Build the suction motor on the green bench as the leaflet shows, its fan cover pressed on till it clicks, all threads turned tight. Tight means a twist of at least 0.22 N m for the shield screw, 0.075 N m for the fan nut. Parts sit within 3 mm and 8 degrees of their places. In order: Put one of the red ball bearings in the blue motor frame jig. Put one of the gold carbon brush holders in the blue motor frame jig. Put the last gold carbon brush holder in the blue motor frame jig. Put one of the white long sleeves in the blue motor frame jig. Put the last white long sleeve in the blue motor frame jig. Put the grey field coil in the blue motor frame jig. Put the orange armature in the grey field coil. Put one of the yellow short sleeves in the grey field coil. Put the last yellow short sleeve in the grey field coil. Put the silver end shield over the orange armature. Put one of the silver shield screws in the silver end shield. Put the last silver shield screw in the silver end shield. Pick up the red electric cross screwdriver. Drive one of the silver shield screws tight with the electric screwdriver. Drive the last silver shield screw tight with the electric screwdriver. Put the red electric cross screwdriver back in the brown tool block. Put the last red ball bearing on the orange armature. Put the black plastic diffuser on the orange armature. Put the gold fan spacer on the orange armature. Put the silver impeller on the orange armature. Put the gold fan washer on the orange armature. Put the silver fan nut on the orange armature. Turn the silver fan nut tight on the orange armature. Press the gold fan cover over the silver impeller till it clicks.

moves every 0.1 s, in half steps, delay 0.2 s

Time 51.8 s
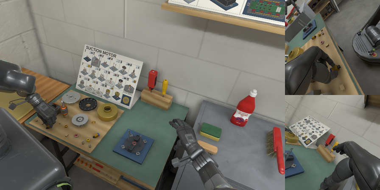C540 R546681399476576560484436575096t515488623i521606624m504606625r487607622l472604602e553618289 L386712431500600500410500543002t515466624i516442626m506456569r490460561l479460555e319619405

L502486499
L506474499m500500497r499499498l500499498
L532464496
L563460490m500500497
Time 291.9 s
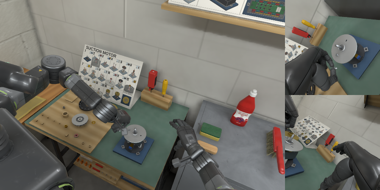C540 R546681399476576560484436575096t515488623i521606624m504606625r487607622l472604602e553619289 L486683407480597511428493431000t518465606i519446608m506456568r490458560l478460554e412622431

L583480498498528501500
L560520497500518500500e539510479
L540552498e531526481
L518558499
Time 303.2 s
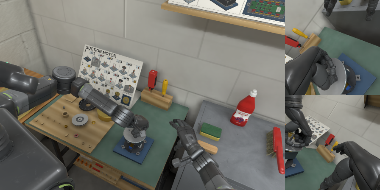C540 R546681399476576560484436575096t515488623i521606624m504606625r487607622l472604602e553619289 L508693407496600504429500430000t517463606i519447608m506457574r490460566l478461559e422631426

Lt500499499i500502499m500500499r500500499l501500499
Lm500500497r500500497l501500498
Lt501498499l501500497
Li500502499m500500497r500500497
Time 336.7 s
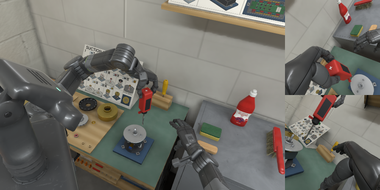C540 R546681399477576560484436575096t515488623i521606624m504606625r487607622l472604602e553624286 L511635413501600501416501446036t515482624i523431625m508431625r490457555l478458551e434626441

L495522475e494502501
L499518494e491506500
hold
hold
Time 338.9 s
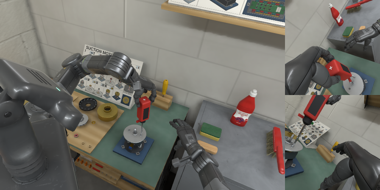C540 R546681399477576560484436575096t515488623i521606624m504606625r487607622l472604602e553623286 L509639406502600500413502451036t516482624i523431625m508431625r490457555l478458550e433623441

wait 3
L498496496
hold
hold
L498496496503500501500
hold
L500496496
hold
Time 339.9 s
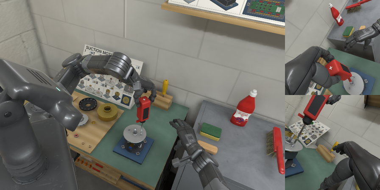C540 R546681399477576560484436575096t515488623i521606624m504606625r487607622l472604602e553623286 L509639406502600501413502451036t516482624i523431625m508431625r490457555l478458550e433623441

Lt504457484i498520494
hold
hold
L499502498
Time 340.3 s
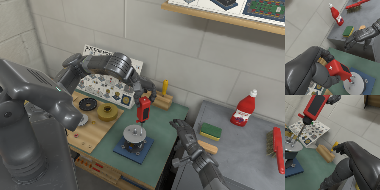C540 R546681399477576560484436575096t515488623i521606624m504606625r487607622l472604602e553623286 L509639406502600501413502451036t516482624i523431625m508431625r490457555l478458550e433623441

L500508500498500501500
L499512498
L499510498
L498510496
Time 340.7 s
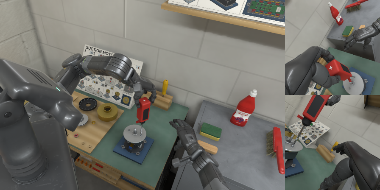C540 R546681399477576560484436575096t515488623i521606624m504606625r487607622l472604602e553623286 L509640406501600500413501451036t516482624i523431625m508431625r490457555l478458550e433624441

hold
hold
hold
hold
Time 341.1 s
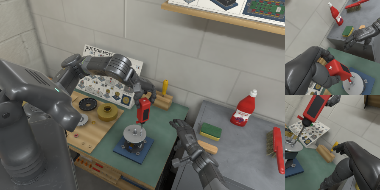C540 R546681399477576560484436575096t515488623i521606624m504606625r487607622l472604602e553624286 L509640406502600500413502451036t516482624i523431625m508431625r490457555l478458550e432624441

hold
hold
hold
Lt503458484
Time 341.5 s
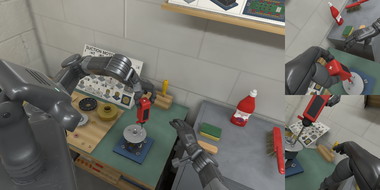C540 R546681399477576560484436575096t515488623i521606624m504606625r487607622l472604602e553624286 L509640406502600500413502451036t516482624i523431625m508431625r490457555l478458550e432624441

hold
hold
L498508496
hold
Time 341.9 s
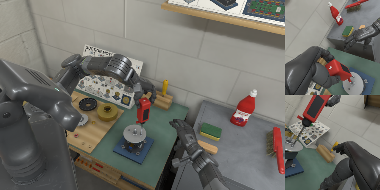C540 R546681399477576560484436575096t515488623i521606624m504606625r487607622l472604602e553624286 L510641406502600500413502451036t516482624i523431625m508431625r490457555l478458550e432624441

hold
hold
hold
L498508496
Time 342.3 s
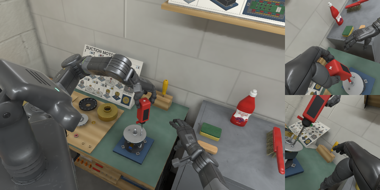C540 R546681399477576560484436575096t515488623i521606624m504606625r487607622l472604602e553624286 L510641406502600500413502451036t516482624i523431625m508431625r490457555l478458550e432624441

hold
hold
hold
hold
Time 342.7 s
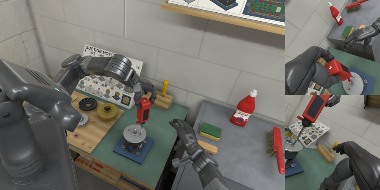C540 R546681399477576560484436575096t515488623i521606624m504606625r487607622l472604602e553624286 L510641406502600500413502451036t516482624i523431625m508431625r490457555l478458550e432624441

L496508497
hold
hold
L498508496
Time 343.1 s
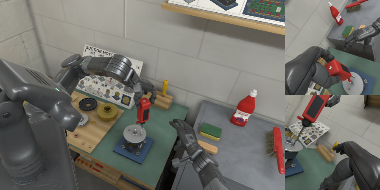C540 R546681399477576560484436575096t515488623i521606624m504606625r487607622l472604602e553624286 L509641406502600500413502451036t516482624i523431625m508431625r490457555l478458550e432624441

hold
hold
hold
hold
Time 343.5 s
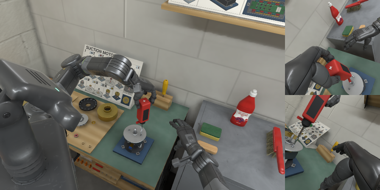C540 R546681399477576560484436575096t515488623i521606624m504606625r487607622l472604602e553624286 L509641406502600500413502451036t516482624i523431625m508431625r490457555l478458550e432624441

L498508496
hold
hold
hold
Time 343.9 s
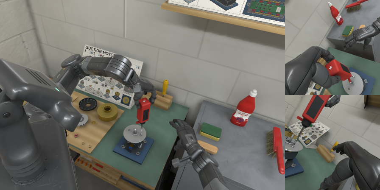C540 R546681399477576560484436575096t515488623i521606624m504606625r487607622l472604602e553624286 L509641406502600500413502451036t516482624i523431625m508431625r490457555l478458550e432624441

hold
hold
hold
hold
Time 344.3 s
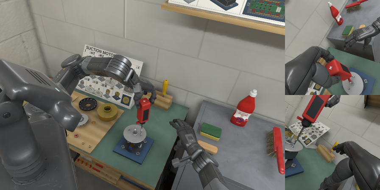C540 R546681399477576560484436575096t515488623i521606624m504606625r487607622l472604602e553624286 L509641406502600500413502451036t516482624i523431625m508431625r490457555l478458550e432624441

L499508498
hold
hold
hold
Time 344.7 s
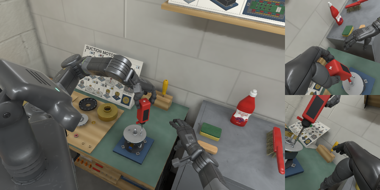C540 R546681399477576560484436575096t515488623i521606624m504606625r487607622l472604602e553624286 L510641406502600500413502451036t516482624i523431625m508431625r490457555l478458550e432624441

hold
hold
L497506495
hold
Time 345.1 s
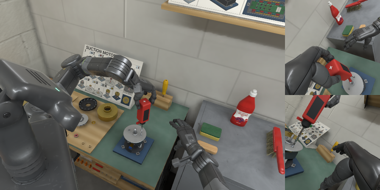C540 R546681399477576560484436575096t515488623i521606624m504606625r487607622l472604602e553624286 L510642406502600500413502450036t518482624i523431625m507432625r490457555l478458550e432625441

Lt497458484
hold
Lt489458484i500521493m499515493
Lt484458484i500522493m499513494
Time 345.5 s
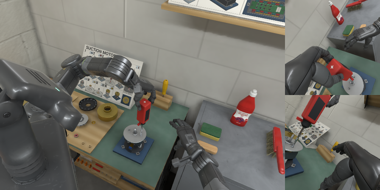C540 R546681399477576560484436575096t515488623i521606624m504606625r487607622l472604602e553624286 L509642407502600500414502449034t528482624i522430625m506436624r490457555l478458550e432625441

Lt482458484
L499504494
L499500494t480458484
L499496494
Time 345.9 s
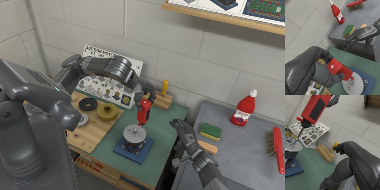C540 R546681399477576560484436575096t515488623i521606624m504606625r487607622l472604602e553624286 L509642406502600500414502448033t529481624i521430625m505436624r490457555l478458550e432625441

L499492494
hold
hold
L498492496500506500500
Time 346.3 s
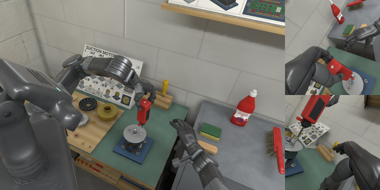C540 R547681399477576560484436575096t515488623i521606624m504606625r487607622l472604602e553624286 L509642406501600500414501448033t528481624i521430625m505436624r490457555l478458550e433624441

hold
L500492496
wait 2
L497492495500496500500
L497492495500484500500
L497492495500474500500e522488499
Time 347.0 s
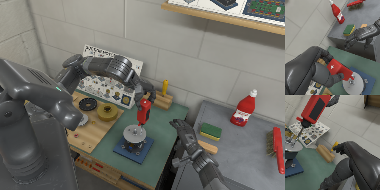C540 R546681399477576560484436575096t515488623i521606624m504606625r487607622l472604602e553623285 L509641406501600501415501448033t528481624i521430626m505436624r490457555l478458550e433624441

L496492497500470500500e521476497
L496492497500466500500e522472499
L496492497498466501500e524472498
L496492497498470501500t488458484i500521493m500518493e521474497
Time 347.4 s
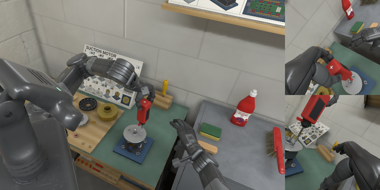C540 R547681399477576560484436575096t515488623i521606624m504606625r487607622l472604602e553623285 L509641406501600501428502431035t521481624i522430626m505433625r490457555l478458550e438622440

L496492497500476500500e516472496
L495492496500486500500t492459484m500520492e508482498
Li498519494e502492499
hold
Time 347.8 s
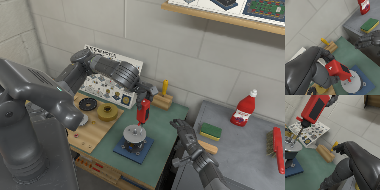C540 R547681399477576560484436575096t515488623i521606624m504606625r487607622l472604602e553623285 L509641406501600501444502417036t512481624i525431625m507431626r490457555l478458550e443617440

hold
L498492496501498502500t496459484i498518494e502488499
L498492496501492502500e504478498
L497492495498488501500t497459484e502474499
L497492495498490501500e502476499
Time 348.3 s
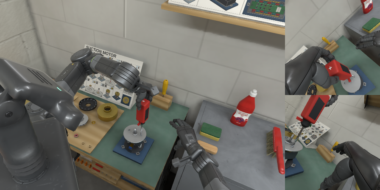C540 R546681399477576560484436575096t515488623i521606624m504606625r487607622l472604602e553623285 L509641406501600501447502415036t512481624i525431625m508431626r490457555l478458550e443615439

L497492495498494501500t500459485i497517495m497521491e498486496
Le498494501
Lt503459485m498522491
L498492496
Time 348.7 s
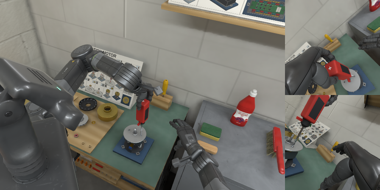C540 R547681399477576560484436575096t515488623i521606624m504606625r487607622l472604602e553623286 L509641406501600501454501411035t509481624i526432625m508430626r490457555l478458550e444611439

hold
L498492496500498500500t505459485e497490499
L499492494500494500500e501480497
L499492494498492501500t506459485e501478497
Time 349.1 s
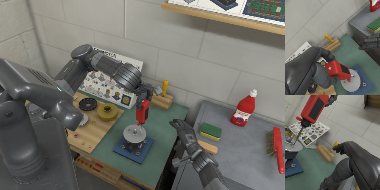C540 R546681399477576560484436575096t515488623i521606624m504606625r487607622l472604602e553623285 L508641406501600501454501411035t509481624i525432625m508430626r490457555l478458550e444611439

hold
Lt508459485i496517494m497522490
hold
Lt509459485
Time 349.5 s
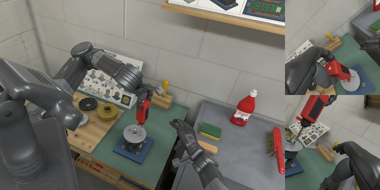C540 R547681399477576560484436575096t515488623i521606624m504606625r487607622l472604602e553624285 L509641406501600501458502409035t509481624i526432625m509430626r490457555l478458550e445608438

L499496498
L499490498t509458485i497518494
L499482498
L498476496t509458484m497522491e497486499
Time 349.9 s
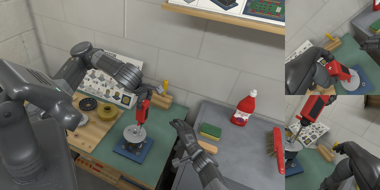C540 R546681399477576560484436575096t515488623i521606624m504606625r487607622l472604602e553623286 L508641406501600501458501409035t511481624i524432625m509430625r490457555l478458550e445608438

L498476496e495480498
Le496484497
L498492496e498488496
Le496488497
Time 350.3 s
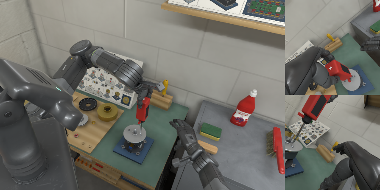C540 R546681399477576560484436575096t515488623i521606624m504606625r487607622l472604602e553623286 L508638406501600500458501409036t514482624i524431625m508431625r490457555l478458550e444605438

hold
Le496490497
hold
hold
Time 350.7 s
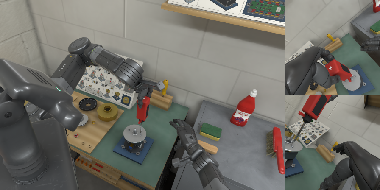C540 R547681399477576560484436575096t515488623i521606624m504606625r487607622l472604602e553623286 L508637406501600501458501409036t515482624i524431625m507431625r490457555l478458550e443603438

hold
hold
L498482496e496486497
L498468496e493468492
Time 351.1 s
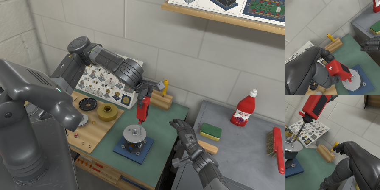C540 R546681399477576560484436575096t515488623i521606624m504606625r487607622l472604602e553624286 L508637406501600501458501409036t515482624i524431625m507431625r490457555l478458550e443602438

L496452497e484456493
L491446500500506500500
L486458503502518499500
L479478507503530501500
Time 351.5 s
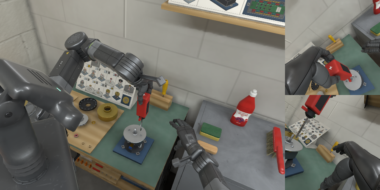C540 R547681399477576560484436575096t515488623i521606624m504606625r487607622l472604602e553624286 L508631406501600501458501409036t515482624i524431625m507431625r490457555l478458550e442597437

L473494508503538501500
L471500509502540499500
L471502509502540499500
L470502507502540499500
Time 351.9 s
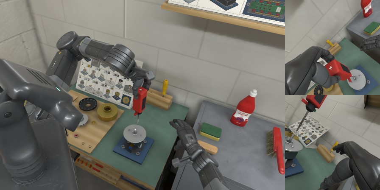C540 R546681399477576560484436575096t515488623i521606624m504606625r487607622l472604602e553624286 L504628408501600502440502420036t515482624i524431625m507431625r490457555l478458550e433598438

L472504507500540500500
L473508508500538500500t506457484
L476518506500530500500
L482528505500520500500
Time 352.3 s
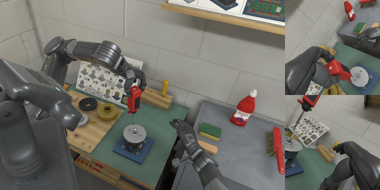C540 R546681399477576560484436575096t515488623i521606624m504606625r487607622l472604602e553624286 L498629410501600502420502440036t515482624i524431625m507431625r490457555l478458550e419605439

L491532500500510500500
L496528497
L500516496
hold
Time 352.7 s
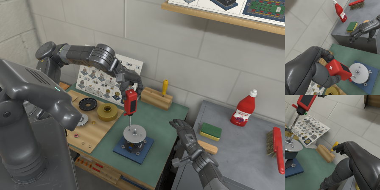C540 R546681399477576560484436575096t515488623i521606624m504606625r487607622l472604602e553624286 L495636412502600502413502450036t517482625i524431625m507432625r490457555l478458550e410611439

hold
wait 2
L497498499
L496500502t503457484
L496502505
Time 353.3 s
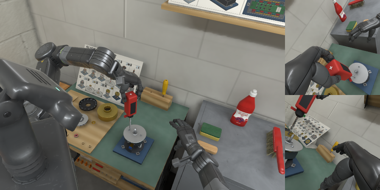C540 R546681399477576560484436575096t515488623i521606624m504606625r487607622l472604602e553624286 L495637412502600502413502450036t518482625i524431625m507432625r490457555l478458550e409612439

L496502502498500501500
hold
hold
L499496498
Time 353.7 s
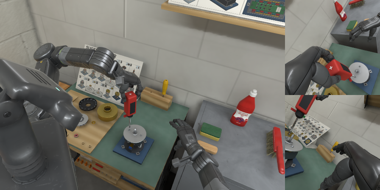C540 R546681399477576560484436575096t515488623i521606624m504606625r487607622l472604602e553624286 L495638413501600501413502450036t517482625i524431625m507432625r490457555l478458550e407613438

Lt502457484m498520491
hold
hold
L500502496
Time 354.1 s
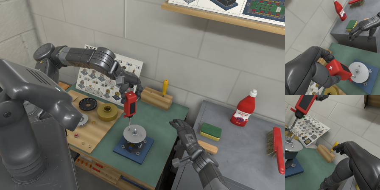C540 R546681399477576560484436575096t515488623i521606624m504606625r487607622l472604602e553624286 L495639413501600501413501450036t517482625i524431625m507432625r490457555l478458550e407613438

L500508496
L500512496
L498510496
L498508496
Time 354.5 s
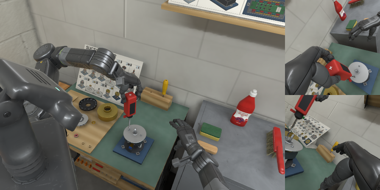C540 R546681399477576560484436575096t515488623i521606624m504606625r487607622l472604602e553624286 L495640413501600501413501450036t516482624i523431625m506432625r490457555l478458550e407613438

Lt502458484
hold
hold
hold
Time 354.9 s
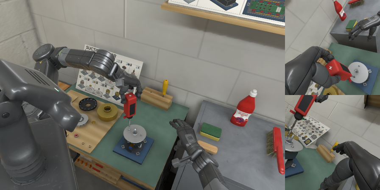C540 R546681399477576561484436575096t515488623i521606624m504606625r487607622l472604602e553624286 L495640413502600501413502450036t516482624i523431625m506432625r490457555l478458550e407613438

hold
hold
L498508496501502502500
hold
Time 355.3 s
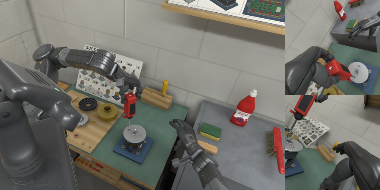C540 R546681399477576560484436575096t515488623i521606624m504606625r487607622l472604602e553624286 L495641413502600501413502450036t515482624i523431625m506432625r490457555l478458550e407613438

hold
hold
hold
hold
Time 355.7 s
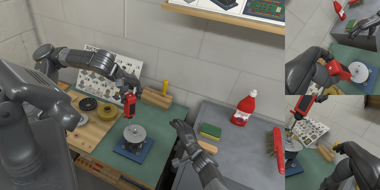C540 R546681399477576560484436575096t515488623i521606624m504606625r487607622l472604602e553624286 L495641413501600502413502451036t515482624i523431625m506432625r490457555l478458550e407613438

hold
hold
hold
hold
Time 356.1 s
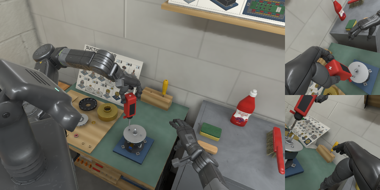C540 R546681399477576560484436575096t515488623i521606624m504606625r487607622l472604602e553624286 L495641413501600502413502451036t515482624i523431625m506432625r490457555l478458550e407613438

hold
hold
L499506498
hold
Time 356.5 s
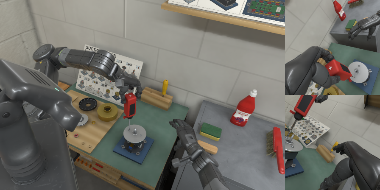C540 R546681399477576560484436575096t515488623i521606624m504606625r487607622l472604602e553624286 L495641413501600502413502451036t515482624i523431625m506432625r490457555l478458550e407613438

hold
L498506496
hold
hold
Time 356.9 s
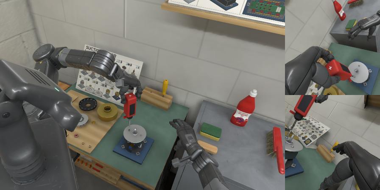C540 R546681399477576560484436575096t515488623i521606624m504606625r487607622l472604602e553624286 L495641413501600502413502451036t515482624i523431625m506432625r490457555l478458550e407613438

hold
L499506498
hold
hold
